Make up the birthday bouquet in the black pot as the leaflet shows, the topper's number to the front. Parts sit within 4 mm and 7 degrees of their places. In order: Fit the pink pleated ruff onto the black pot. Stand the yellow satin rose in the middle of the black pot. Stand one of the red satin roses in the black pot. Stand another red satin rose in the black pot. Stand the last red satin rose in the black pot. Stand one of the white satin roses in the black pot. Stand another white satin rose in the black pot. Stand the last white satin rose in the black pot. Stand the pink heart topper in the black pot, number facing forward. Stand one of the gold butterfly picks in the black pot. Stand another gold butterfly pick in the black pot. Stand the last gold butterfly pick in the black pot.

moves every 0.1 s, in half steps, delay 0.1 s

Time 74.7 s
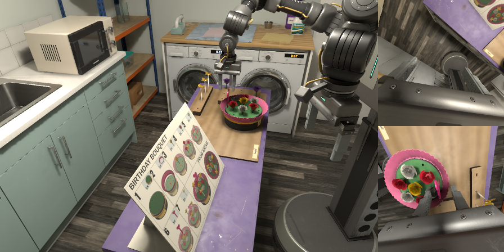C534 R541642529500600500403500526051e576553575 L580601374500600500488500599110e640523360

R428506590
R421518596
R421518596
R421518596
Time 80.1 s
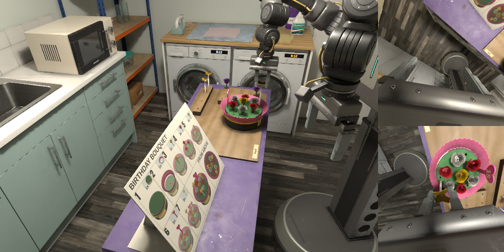C534 R578635517500600500403500526033e580541573 L580601375500600500488500599110e640523360

R502514499
R504522498
R503526496
R501530497
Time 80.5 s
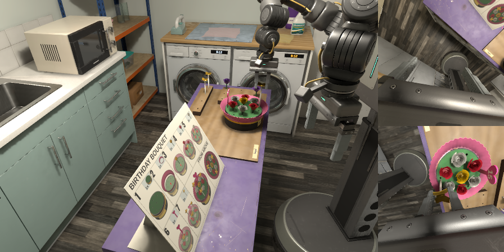C534 R578638517500600500403500526033e579543573 L580601375500600500488500599110e640523360

R500530500
R501536502
R501544502
R500548500
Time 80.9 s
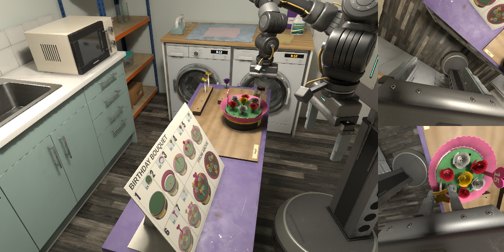C534 R578643516500600500403500526033e577547572 L580601374500600500488500599110e640523360

R500544500
R500532500
R502518499
hold
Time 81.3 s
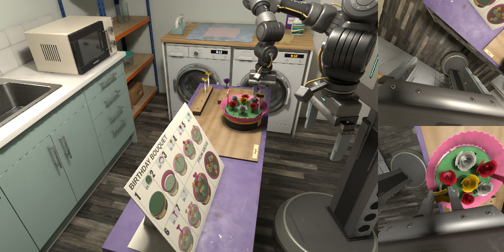C534 R578652517500600500403500526033e574554570 L580601375500600500488500599110e640523360

hold
R500502500
R500502500500500500511
hold
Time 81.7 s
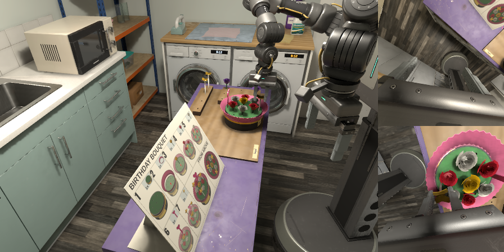C534 R578652516500600500403500526033e574554570 L580601375500600500488500599110e640523360

hold
hold
R500496500
R500482500
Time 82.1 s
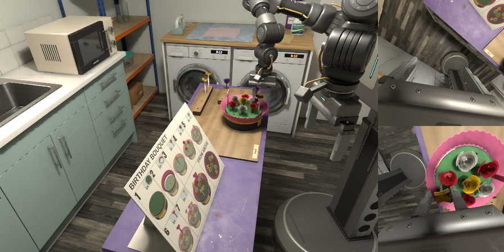C534 R578653516500600500403500526044e574554570 L580601375500600500488500599110e640523360

R497464504500500500507e513468507
R480456522e520462530
R462458545
R441476567
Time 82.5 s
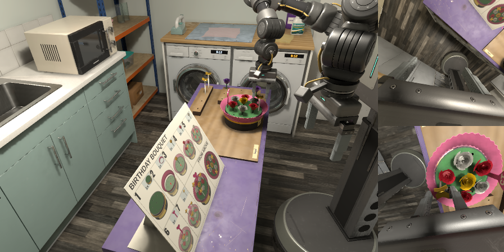C534 R577647517499600500403499526048e576549572 L580601374500600500488500599110e640523360

R427492581
R420504589
R420504589
R423504586e518508547
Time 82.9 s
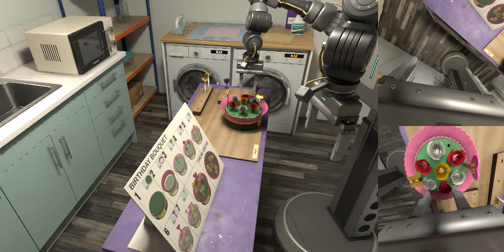C534 R564644532500600500403500526051e580550585 L580601375500600500488500599110e640523360

R425502585e515506537
R424502587e511508530
R420504589e508510523
R421506587
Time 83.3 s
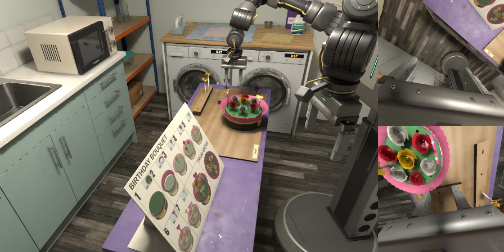C534 R549645548500600500403500526051e583551593 L580601374500600500488500599110e640523360

R421504587e497520508
R421502587e494526505
R423504586e487526493
R423504586
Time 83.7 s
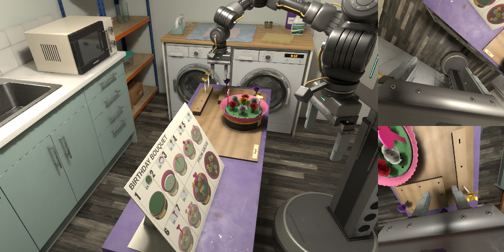C534 R534646565500600500403500526051e583555595 L580601375500600500488500599110e640523360

R426506582
R443514559
R465524537e481536481
R485522515e487534493
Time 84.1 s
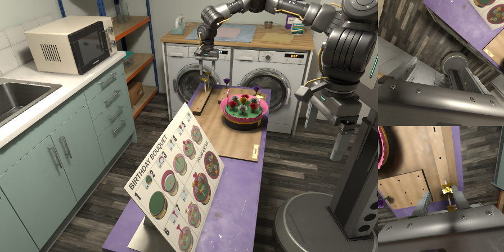C534 R520647580500600500403500526051e579559591 L580601375500600500488500599110e640523360

Re495516498
hold
R501498497500500500500
hold
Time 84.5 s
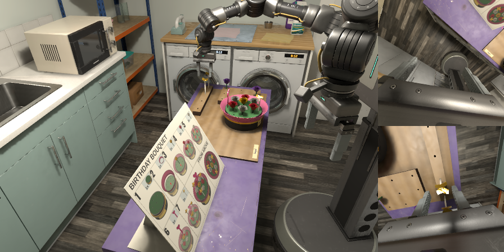C534 R518650582500600500403500526051e578563590 L580601375500600500488500599110e640523360

hold
R500518500
R501538502
R501550502
